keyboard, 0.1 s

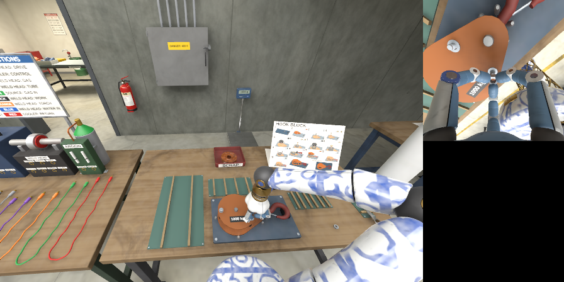R 178 655 338, 0 100 0, 20 0 -98, 12, tips 0 -14 132, 12 6 132, -12 7 132. Base. Camera 745, 0 60 80, 100 0 0

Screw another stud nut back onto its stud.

> f3 q2 x12
